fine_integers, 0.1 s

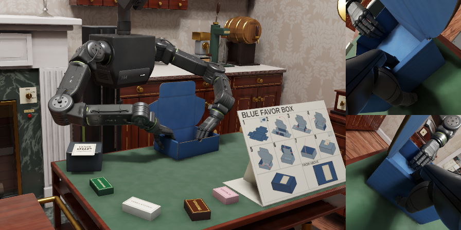R 437 -136 35, 3 18 -98, 17 97 18, 4, tips 13 34 102, 18 50 104, 4 51 104, -10 52 101, -23 53 92. L 487 71 17, 1 3 -100, 22 97 3, 43, tips 12 -11 104, 18 -66 106, 4 -68 106, -11 -68 102, -23 -70 92. Base. Camera 1395 -1248 556, -62 75 -26, 76 65 4
43713,-13600,3484,2672,31013,2833,428,1271,3375,10243,1809,5029,10432,372,5097,10394,-1049,5185,10134,-2337,5258,9215,48699,7145,1694,3505,31146,474,4343,1244,-1063,10424,1752,-6566,10580,375,-6767,10552,-1058,-6829,10197,-2308,-7047,9172,0,0,0

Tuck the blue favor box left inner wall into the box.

43728,-13871,3531,2685,31000,2963,0,1471,5675,9143,1699,3716,9897,372,4397,10094,-1058,5059,10106,-2237,4958,9115,48578,7091,747,3532,31148,753,5311,1250,-1076,10424,1767,-7810,10545,289,-7396,10628,-1053,-6791,10215,-2342,-7039,9189,0,-7,-2
